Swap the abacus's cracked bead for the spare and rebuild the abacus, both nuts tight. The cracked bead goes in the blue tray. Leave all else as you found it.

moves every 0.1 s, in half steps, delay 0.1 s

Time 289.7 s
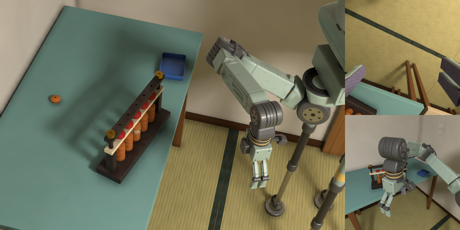C549 R581838496500600500521500402120e560803580

hold
E490506
E467519
E442533
E429540
E439535
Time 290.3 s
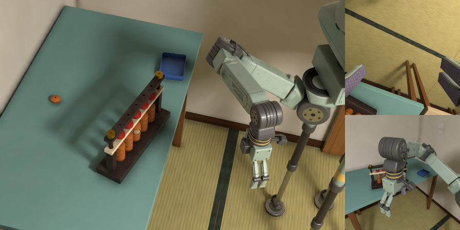C549 R581839496500600500521500402120e560803581

hold
hold
hold
hold
hold
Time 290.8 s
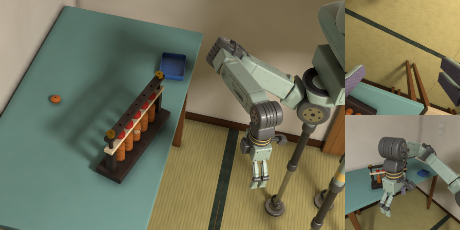C549 R581839496500600500521500402120e560803581

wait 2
R500496500
R500486500e500486500
R500470500e500468500
R500456500e500456500
R500448500e502452500
R500450500e502456498
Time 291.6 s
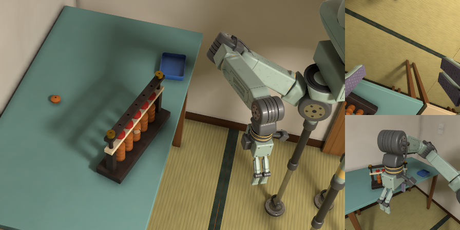C549 R581831496500600500521500402120e561794580

R500456500e500460500
R500460500e500460500
R500462500e500460500
R500466500e498462500
R500476500e496468503
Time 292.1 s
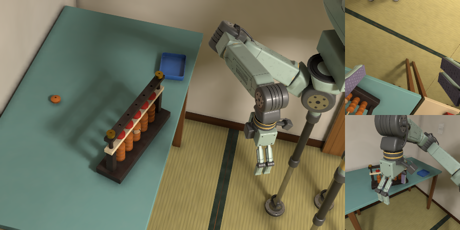C549 R581819496500600500521500402120e560783580

hold
hold
hold
hold
hold
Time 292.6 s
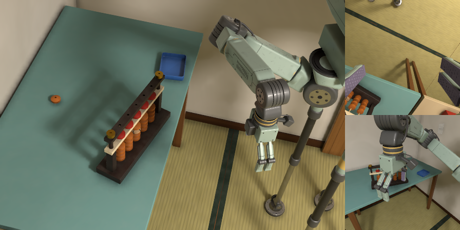C549 R580817496500600500521500402120e560781581

B502501500
B509504500
B522509500
B536515501
B546520501
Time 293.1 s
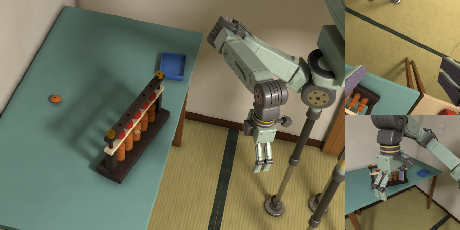C549 R575817492500600500521500402120e553781575

B552523501
B553523500
B552522500
B545519501
B535515501
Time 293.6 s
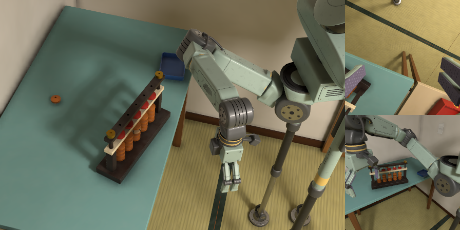C549 R551817474500600500522500402120e528781557

B523510500
B509504500
hold
hold
R496500511500504500460 B501500500
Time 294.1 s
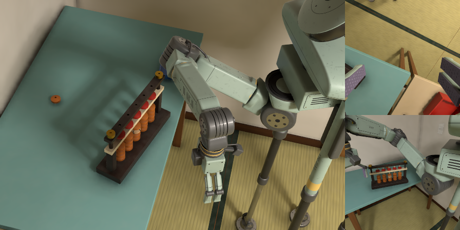C549 R544817469500600500522500402120e523781553

R491504524500510500460
R486504550500518500460
R482502571500526500460
R477502588500532500460
R474504593502534500460
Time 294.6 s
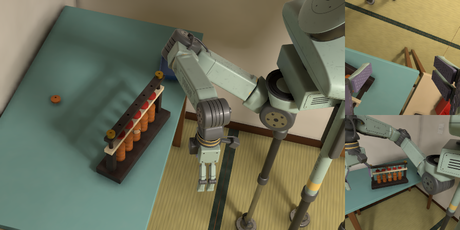C549 R540818481500600499506499400094e526783569

R471504600502538500460
R473504597500536500463
R473506597500536500500e556512595
R473506597502536500500e576488595
R473504599502538500500e583488587
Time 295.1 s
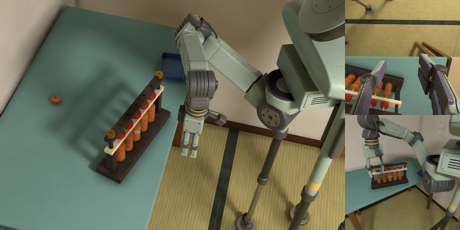C549 R533819507500600499472499404049e540786596

R473504599502538500500e575506577
R471504600502536500500e579502568
R471504598502536500500e588488560
R473504597502536500500e582496551
R472504595500536500500e568512543
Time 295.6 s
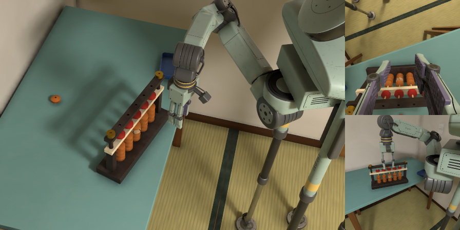C549 R525820534500600500441500419044e562786615

R473506597500536500500e565514538
R473506597502536500500e577486527
R473504597502536502500e573480520
R473502597502536502500e557496517
R471504598500536500500e544508516
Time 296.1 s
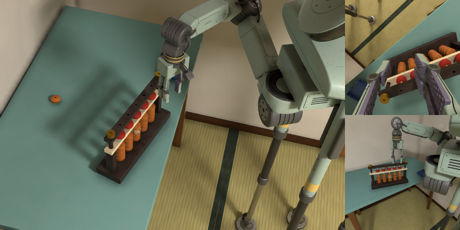C549 R518822561500600500417500444044e581786622

R472506595500536500500
R475504591502534502500
R479504580502530502500
R485504556502522500500
R488502533502512500500
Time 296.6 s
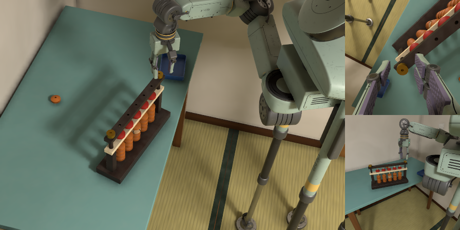C549 R511823585500600499404500472044e588789625

R495500513502506502500
hold
hold
R498500498500498500500
hold
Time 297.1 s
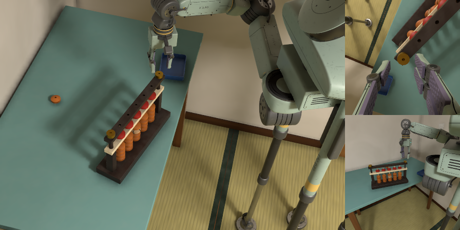C549 R510823588500600500403500476044e588788625

R500500500
hold
R500508500
R498520500
R498534502
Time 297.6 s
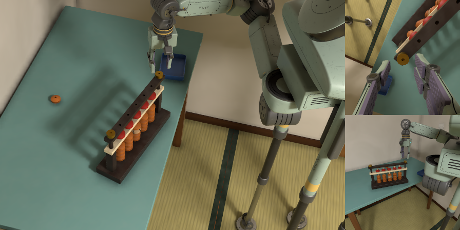C549 R510824588500600500403500475044e588790625

R500540502
R500536500
R500526500
hold
hold
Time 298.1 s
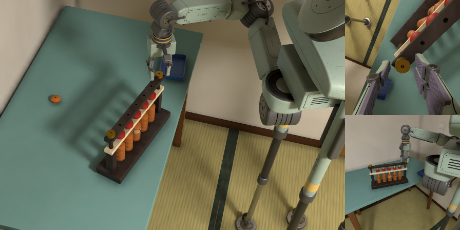C549 R510833588500600500403500475044e589793627

R500500500
hold
R500500500500500500472
R500500500
hold
hold
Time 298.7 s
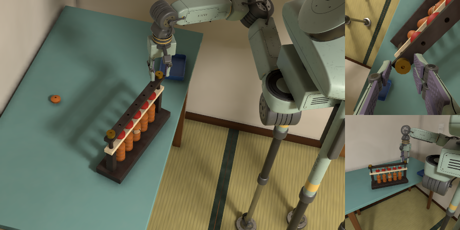C549 R510833588500600500403500475033e589793627

hold
hold
hold
hold
R500500500500494500500
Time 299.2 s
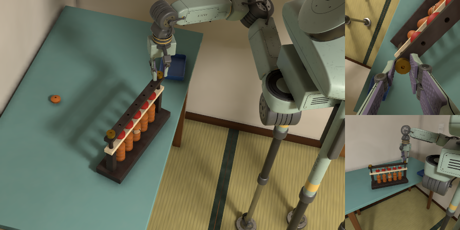C549 R510833588500600500403500475025e589793627

R500500500500456500500e505484497
R500500500500414500500e504490497
R500500500500396500500e504490497
R500500500500394500500e498504500
R500500500500392500500e498502500
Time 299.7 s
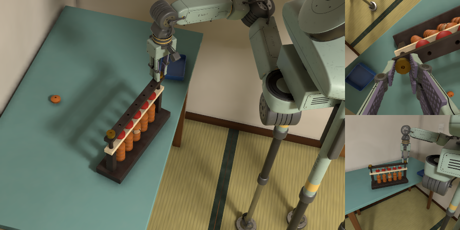C549 R510833588500600500436500423025e589792626

R500500500500392498500e498500500
R502500500500392498500
R502500500500402500500
R502500500500436500500
hold
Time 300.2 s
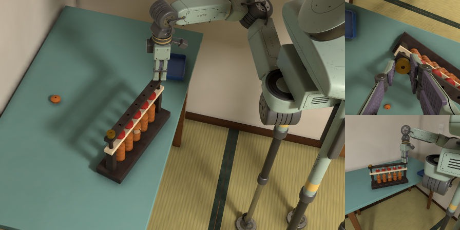C549 R510833588500600500524500403025e587797627

hold
hold
R502500500500546500510e507478495
R502500500500592500500
R502500500500608500500
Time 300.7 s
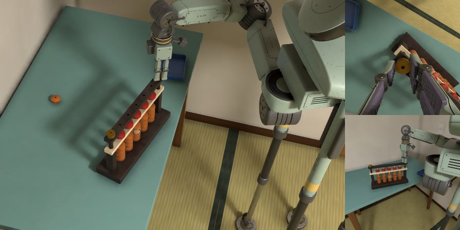C549 R510833588500600500506500400028e589793627

R500500500500610500500
R500500500500610500500e513454485
R500500500500610500500
R500498500498608500500e505486495
R500498500498610500500e502498500
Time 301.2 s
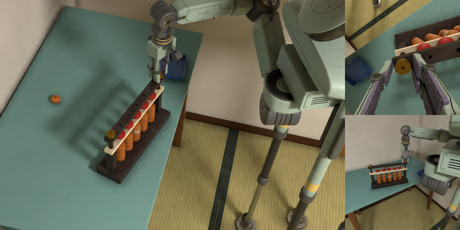C549 R510833588500600501418500443035e592784624

R500500500500610500500e500504502
R500500500500608500500e496508503
R500500500500610500500e500504502
R500500500500608500500e500500500
R500500500500608500500e502496498
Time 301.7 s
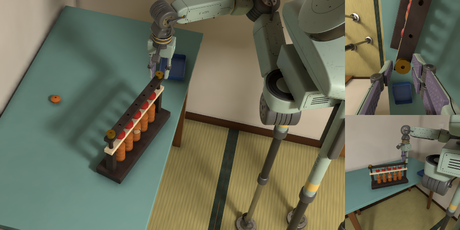C549 R510833588500600500409500542035e592784624

R500500500500610500500e500500500
R500500500500612500500e500498500
R500500500500610500500e496508503
R500500500500610500500e502498500
R500500500500608500500e500502500
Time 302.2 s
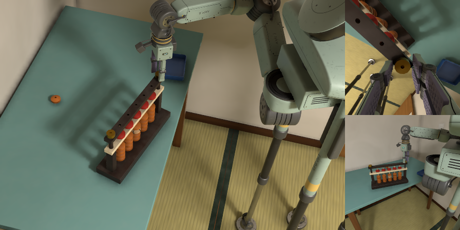C549 R510833588500600500489500599035e592784624

R500500500502610500500e502494498
R500502500500610500500e500502500
R500500500500608500500e500502502
R500500500500612500500e498506502
R500500500500612500500e500496498
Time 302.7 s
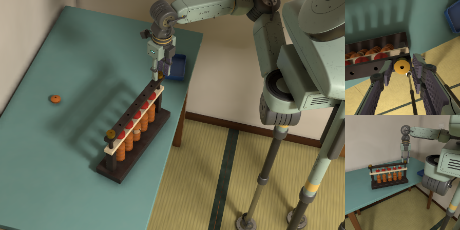C549 R510833588500600500579500561035e592784624

R500500500500610500500e500500500
R500500500500608500500e500496498
R500500500500610500500e500500500
R500500500500610500500e496508503
R500500500500602500500e498506502
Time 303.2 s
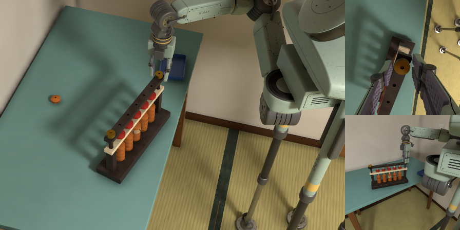C549 R510833588500600500596500473035e592784624

R500500500500562500500
hold
R500500500500504500500
hold
hold
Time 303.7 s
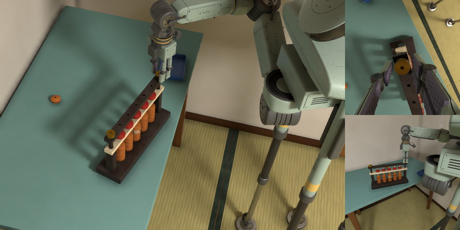C549 R510833588500600500572500431035e592784624

R500500500500496500487
R500500500500486500500
R500500500500450500500
R500500500500414500500e486538513
R500500498500396500500
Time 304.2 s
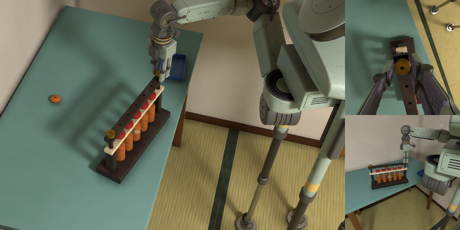C549 R510833588500600500588500452026e591788625

R502500498500392500500e491522506
R502500498500390500494e496508501
R502500498500392500500e496512503
R502500500500390500500e500502500
R504500499500390498500e500498500
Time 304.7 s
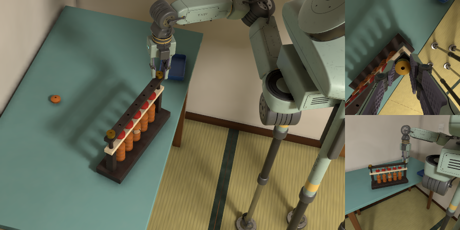C549 R509833588499600500588501548025e589792626

R504500499500392498500e504494499
R504500499500390500500
R504500501502388500500e502500500
R502500502502392500500e500500500
R502500502502392498500e502490498
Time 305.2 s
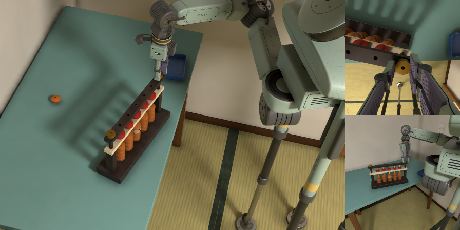C549 R509833588499600500505500600025e589793626

R502500502502390498500e500498500
R502500502500392500500e506492499
R502500502500392500500
R502500502502392500500e500502500
R501500504502392500500e502498500
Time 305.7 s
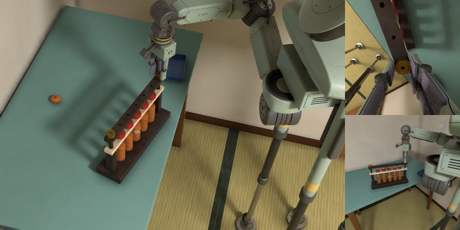C549 R510833588500600500418500557025e589792626

R500500502500390500500e502492498
R500500502500394500500e502496500
R500500502500394500500e500496498
R500500502502392500500e500500500
R498500502502392500500e496504501
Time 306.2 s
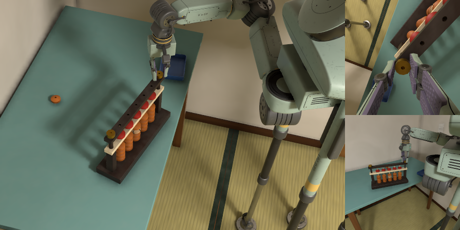C549 R510833588500600500408500460025e589792626

R498500502500392500500e500500500
R498500500500392500500e500500500
R500500500500392500500e504494499
R500500500500392500500
R500500500500398500500
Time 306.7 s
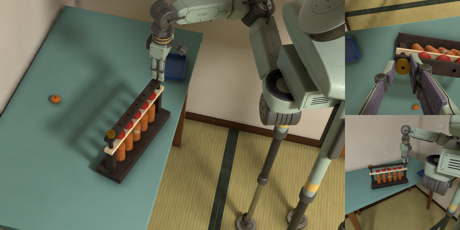C549 R510833588500600500486500401025e589793627

R500500500500436500500e493518504
hold
hold
hold
R500500498500546500510
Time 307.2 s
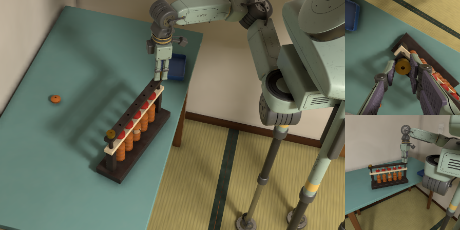C549 R510833588500600500524500403025e588795627

R500500498500592500500
R500500500500608500500
R500500502500608500500e518456488
R500500502500610500500
R500500500500608500500e511474492
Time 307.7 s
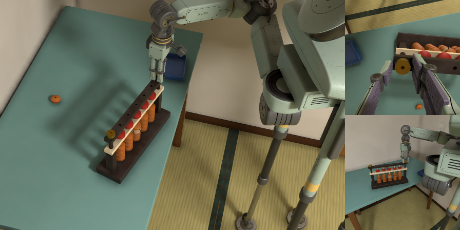C549 R510833588500600500443500418035e591785624

R500500500500608500500e505490497
R500500500500610500500e500506502
R500498500500610500500e500500500
R500500500500610502500e500504502
R500500500500608502500e504494499
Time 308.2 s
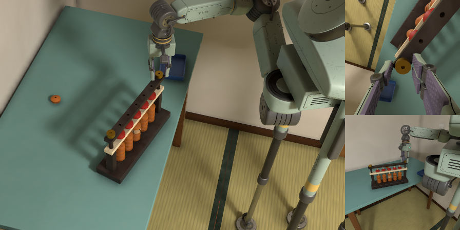C549 R510833588500600500400500506035e592784624

R500500500500610500500e500500500
R500500500500612500500e500502500
R500500500500608500500e498508502
R500500500500610500500e502498500
R500500500500608500500e500500500
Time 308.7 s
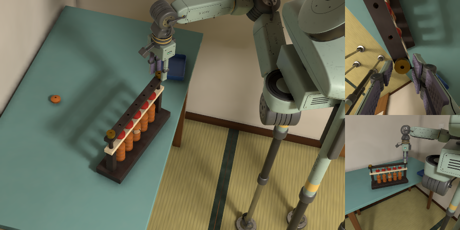C549 R510833588500600500453500588035e592784624

R500500500500612500500e502496500
R500500500500610500500e502500502
R500500500500608500500e498506502
R500500498500610500500e502502502
R500500500500610500500e500500500
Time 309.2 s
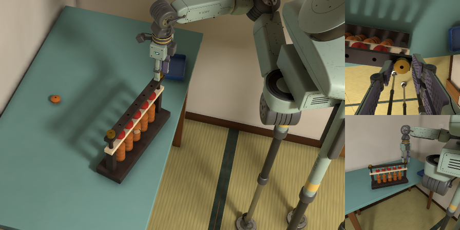C549 R510833588500600500552500586035e592784624

R500500500500612500500e502498500
R500500500500608500500e498508502
R500500500500610500500e502498500
R500500500500608500500e498502500
R500500500502610500500e502492498
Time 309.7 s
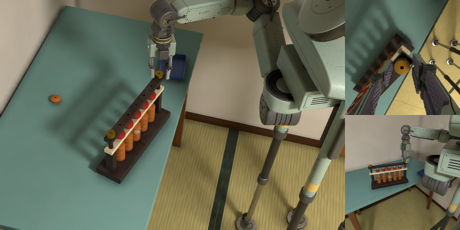C549 R510833588500600500600500499035e592784624

R500502500500610500500e498502500
R500500500500604500500e502496500
R500500500500564500500
R500500500500522500500
R500500500
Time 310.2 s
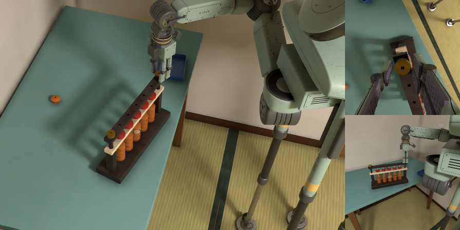C549 R510833588500600500570500428035e592783623

hold
R500500500500500500486
R500500500500496500500
R500500500500486500500
R500500500500450500500
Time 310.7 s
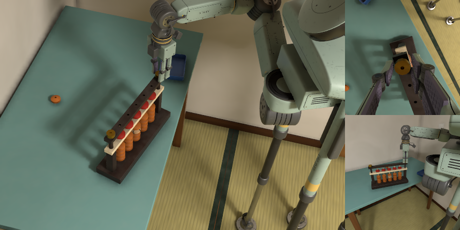C549 R510833588500600500572500431026e592783624

R502500500500412500500
R502500500500396500500
R502500500500392500495
R502500500500388500500e493520505
R502500500500392500500
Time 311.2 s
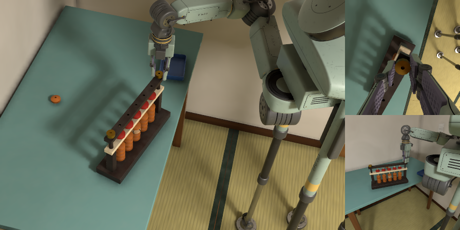C549 R510833588500600500599500516025e589791626

R502500500500390500500e502496498
R502500500500390500500
R502500500500388500500e504490497
R502500500500390500500
R502500502500390500500e500500500
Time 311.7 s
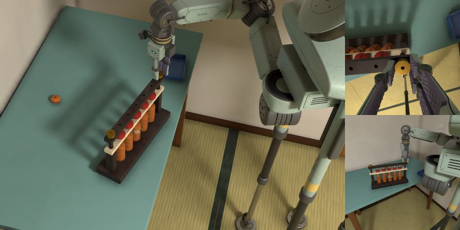C549 R509833588499600500537501593025e589792626

R502500502502392500500e500500500
R502500502502392500500e502494498
R502500502502390500500e502498500
R502500502502392500500e502494498
R502500502502394500500e500498500
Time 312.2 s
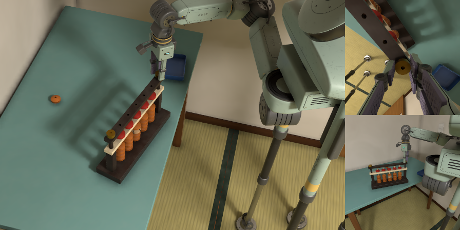C549 R510833588499600500440500580025e589791626

R502500502500392500500e496506501
R500500502500392500500e500500500
R500500502502390500500e500500500
R500500502502392500500e500494498
R500500502500390500500e500500500
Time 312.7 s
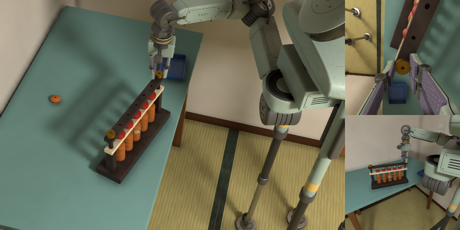C549 R510833588500600500400500490025e589792626

R500500502500392500500e500496498
R500500502500390500500e500500500
R500500502500394500500e500496498
R500500502500392500500
R500500500500392500500e498502500
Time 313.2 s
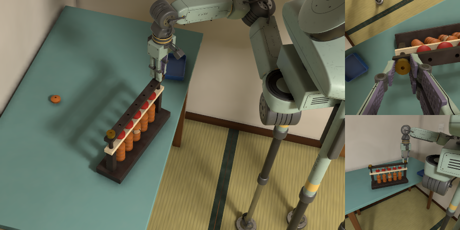C549 R510833588500600500456500410025e589793626

R500500500500390500500e500498500
R500500500500398500500
R500500500500438500500
R500500500500476500500
hold
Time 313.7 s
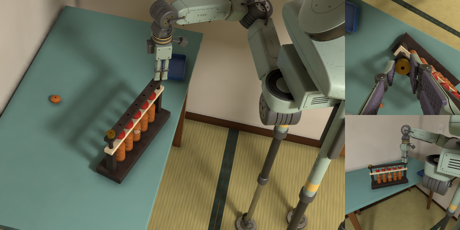C549 R510833588500600500523500403025e588795627

hold
R500500500500546500510
R500500500500590500500
R500500500500606500500e516456489
R500500500500608500500
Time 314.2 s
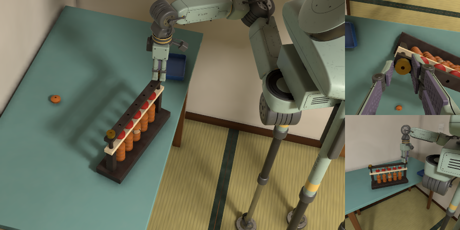C549 R510833588500600500472500404035e590789626

R500498500500610500500
R500498500500608500500e505484493
R500500500500606500500
R500500500500606500500e500502502
R500500500500608500500
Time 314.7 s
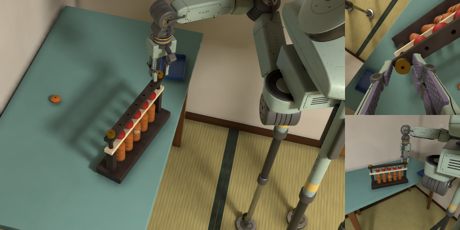C549 R510832588500600500404500473035e592784624

R500502500500608500500e500504502
R500500500500608500500e502500500
R500500500500608502500e500506502
R500500500500606500500e500504502
R500500500500608500500e498506502
